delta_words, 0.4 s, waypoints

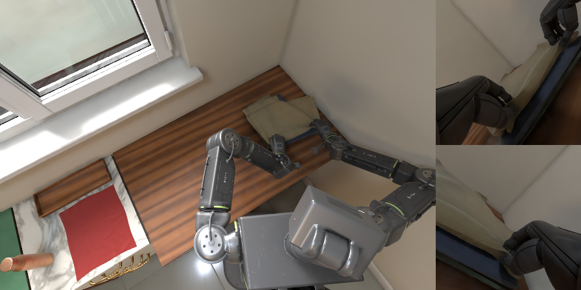R 406 1018 488, -7 90 42, -17 -43 89, 1, tips 13 37 102, 19 51 106, 3 51 106, -10 47 101, -23 44 92. L 232 1018 417, 3 90 43, -6 43 -90, 0, tips 21 -40 101, 19 -54 106, 2 -49 106, -11 -45 102, -24 -45 92. Base. Camera 1068, -5 93 37, 100 5 0

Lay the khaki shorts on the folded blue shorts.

R right 1 near 4 tipnear 4 tipright 1 open 6t499491502i498499499m501499499r500504501l500507500 L right 1 up 1 near 7 tipnear 4 open 8t492512503i499504499m501499500r500493500l501495500 B500500500
